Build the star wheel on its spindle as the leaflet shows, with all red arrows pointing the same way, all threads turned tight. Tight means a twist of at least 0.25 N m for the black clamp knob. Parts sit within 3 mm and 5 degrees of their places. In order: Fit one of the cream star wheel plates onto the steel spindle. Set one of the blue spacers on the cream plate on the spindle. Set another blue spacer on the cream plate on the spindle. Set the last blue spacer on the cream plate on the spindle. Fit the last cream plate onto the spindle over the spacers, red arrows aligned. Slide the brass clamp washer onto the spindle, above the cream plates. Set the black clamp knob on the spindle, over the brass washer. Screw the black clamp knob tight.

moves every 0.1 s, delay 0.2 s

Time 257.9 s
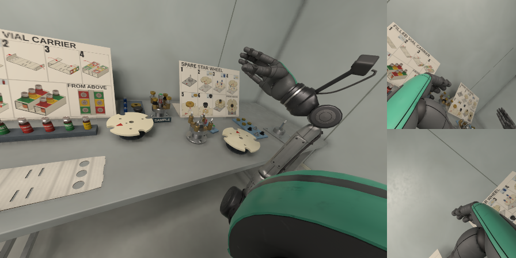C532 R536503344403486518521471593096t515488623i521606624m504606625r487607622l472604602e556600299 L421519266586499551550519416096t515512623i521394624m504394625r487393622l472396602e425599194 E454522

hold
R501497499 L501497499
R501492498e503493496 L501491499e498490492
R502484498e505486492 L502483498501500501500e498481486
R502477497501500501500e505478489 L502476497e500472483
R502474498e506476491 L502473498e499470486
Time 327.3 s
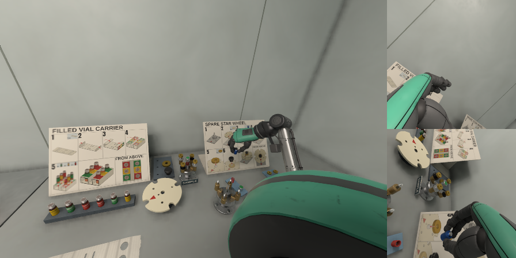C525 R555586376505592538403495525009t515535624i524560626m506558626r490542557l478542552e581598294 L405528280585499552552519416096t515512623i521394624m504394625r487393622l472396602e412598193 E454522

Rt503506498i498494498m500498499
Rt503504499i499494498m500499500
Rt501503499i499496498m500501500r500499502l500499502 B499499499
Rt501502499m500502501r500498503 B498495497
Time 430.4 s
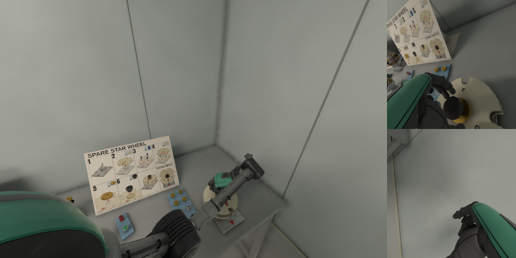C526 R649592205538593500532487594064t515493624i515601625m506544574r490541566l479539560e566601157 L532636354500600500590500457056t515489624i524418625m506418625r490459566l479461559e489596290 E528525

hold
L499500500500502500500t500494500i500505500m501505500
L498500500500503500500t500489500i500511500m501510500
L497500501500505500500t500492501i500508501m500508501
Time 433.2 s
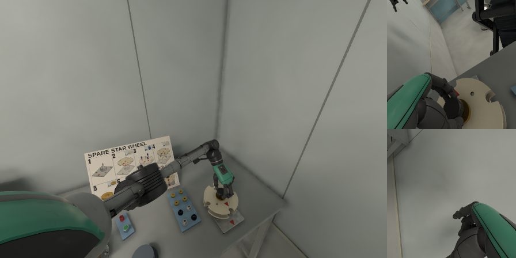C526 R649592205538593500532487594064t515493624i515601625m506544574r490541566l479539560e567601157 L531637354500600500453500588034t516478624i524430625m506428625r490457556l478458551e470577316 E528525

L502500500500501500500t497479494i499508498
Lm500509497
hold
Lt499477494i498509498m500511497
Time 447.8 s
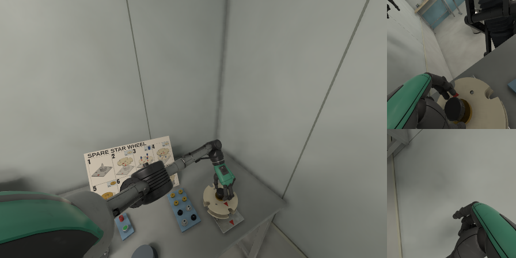C526 R649592205537593500532487594064t515493624i515601625m506544574r490541566l479539560e566601157 L532637353499600500440499580057t516490624i524418625m506418625r490459560l478459554e464580316 E528525

L501499499499445499500r500500502l500500502
L501499499500444499500r500500502
L502499499500444499500r500501503
L501499499500445499500r500500501l500500501
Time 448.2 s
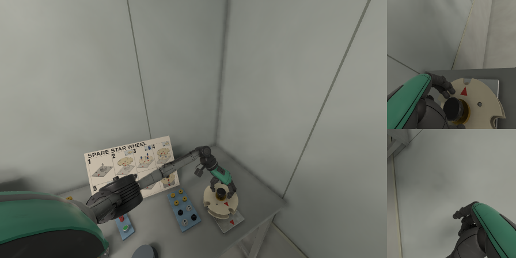C526 R650592205538593500532487594064t515493624i515601625m506544574r490541566l479539560e567601157 L532637353499600500402499518057t515490624i523418625m506418625r490459564l478460558e443589311 E528525

L501499500500445499500r500501501
L502499500500445499500
L502500501500445499500l501501501
L502500501500445500500
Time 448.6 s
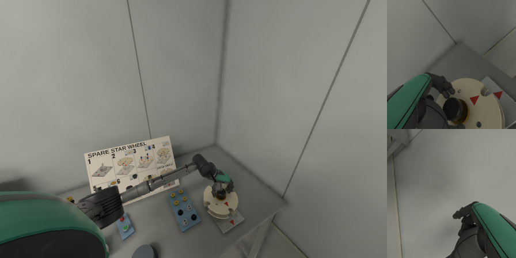C526 R650591205538593500532487594064t515493624i515601625m506544574r490541566l479539560e567601157 L532637353500600499416499446057t515490624i523418625m506418625r490460566l478460558e436594305 E528525

L501500502500444500500
L501500502500444500500
L500501502500444501500
L501500501500445501500
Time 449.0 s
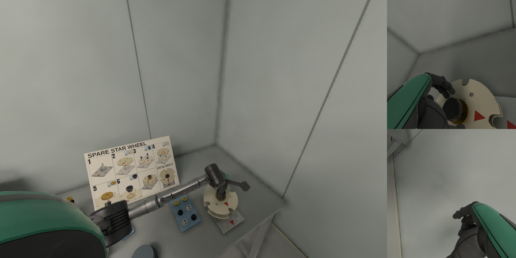C526 R649592205538593500532487594064t515493624i515601625m506544574r490541566l479539560e567601157 L533637353502600499476500403057t515490624i523418625m506418625r490460566l479461559e447602299 E528525

L501500501500445501500
L500500500499454502500
L500500499499474502500
hold
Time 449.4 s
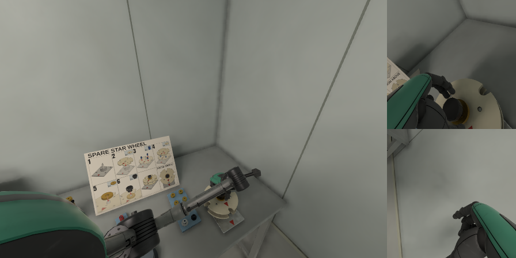C526 R649592205538593500532487594064t515493624i515601625m506544574r490541566l479539560e566601157 L533637354502600501546500411057t515489624i523418625m506418625r490460566l479461559e468603295 E528525

hold
hold
L497500500500501500500t500497500i500502500m500502500
L496500501500503500500t500491500i500508500m500508500
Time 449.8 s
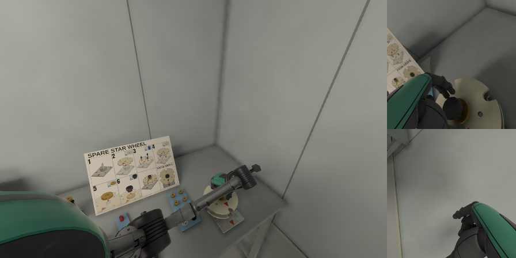C526 R650591205538593500532487594064t515493624i515601625m506544574r490541566l479539560e567601157 L533637354500600500553500415057t515489624i523418625m506418625r490460566l479461559e470602295 E528525

L496500501500505500500t500487500i500512500m500512500
L499500500500509500500t500488500i500512500m500512500
L499500500500525500500t500501500i500500501m500499500e473502505
L500500501500544500500t501490498i500501499m500502498r500499499l500500499
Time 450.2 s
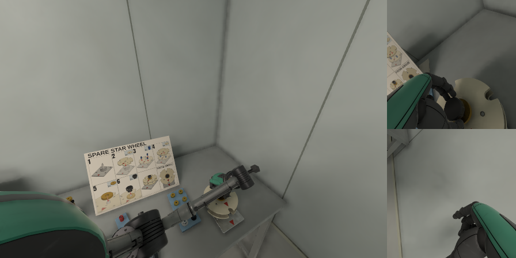C526 R649592205538593500532487594064t515493624i515601625m506544574r490541566l479539560e566601157 L532637354500600500547500412038t515481624i523428625m506428625r490460566l479461559e467603295 E528525

L499500500500555500500t501473492i499510497m500510495r500500497l500500498
L499499500500557500500t504458484i498519494m499519493l501500497
L499499500501558500500t501461485r500500497e451485513
L500499500501558500500t499460484i498521494m500521493r500500497l501499497
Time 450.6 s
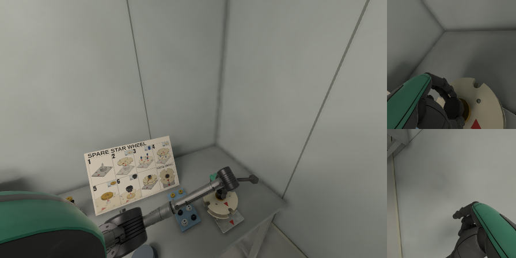C526 R649592205538593500532487594064t515493624i515601625m506544574r490541566l479539560e566601157 L532638354500600499482499402034t520477623i523429625m506428624r490460564l479461557e449603298 E528525

L500499500500558499500t497460483m501520493r500500497
L501499500500556499500t495461484r500500497l500500498
L501499500500544499500t494460483r500499497l500500498
L501499499500530499500
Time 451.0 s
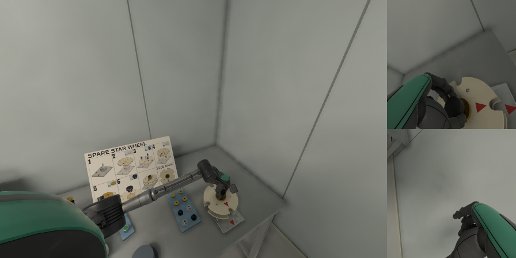C526 R650592205538593500532487594064t515493624i515601625m506544574r490541566l479539560e567601157 L532638354499600500418499442032t524476624i523429625m505430624r490460561l479460554e436594304 E528525

L500500499500494500500t490460483r500499497l500499498
hold
Lt489460483r500499498
L500500501
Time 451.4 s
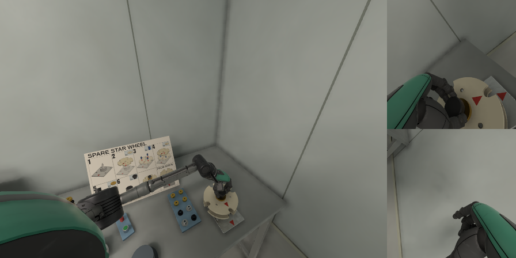C526 R650592205538593500532487594064t515493624i515601625m506544574r490541566l479539560e566601157 L532638353499600500414499449032t521477624i524429625m505429625r490459557l478460552e435593305 E528525

Lr500499499l500499499
hold
L500500501500503500500
L500500501500505500500t492460482i498520494r499499499
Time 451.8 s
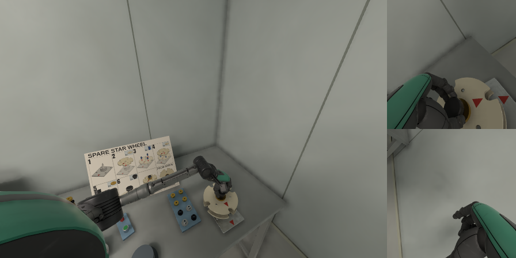C526 R650592205538593500532487594064t515493624i515601625m506544574r490541566l479539560e566601157 L532638354499600500414499449032t520477624i524429625m505429625r490458556l478459551e435593305 E528525

L500500501500509500500
L500500501500512500500
L500500501500514500500
L500500501500513500500t490460482
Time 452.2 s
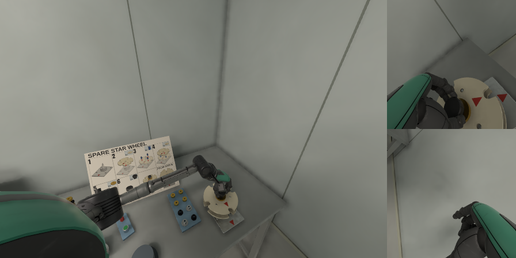C526 R650592205538593500532487594064t515493624i515601625m506544574r490541566l479539560e566601157 L532638354499600500410499457032t521477624i524430625m505429625r489457556l478458551e435592306 E528525

L500500501501510500500
L500500500500497500500
hold
Lt489460482i497519494m501521491
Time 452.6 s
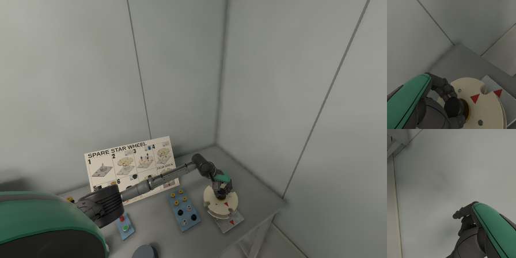C526 R650592205538593500532487594064t515493624i515601625m506544574r490541566l479539560e566601157 L532638354499600500406499465032t520477624i524430625m505429625r489457556l478458551e435591307 E528525

hold
hold
L500500501500503500500t496475492i499512497m501513495
Lt499496499i500502499m500503499
L500500501500503500500t500501500i500499500m500499500
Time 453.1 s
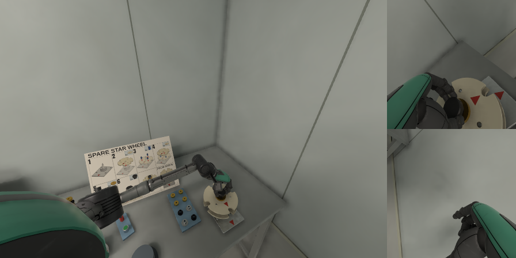C526 R650592205538593500532487594064t515493624i515601625m506544574r490541566l479539560e566601157 L532638353499600500408499462033t519477624i524430625m505429625r489457556l478458551e435592307 E528525

L500500500500503500500t499501500i500499500m500498500
L500500500500503500500t498501500i500498500m500498500
Lt498501500i500498500m500498500
Lt497508499i500493500m500493500r500501502l500501502
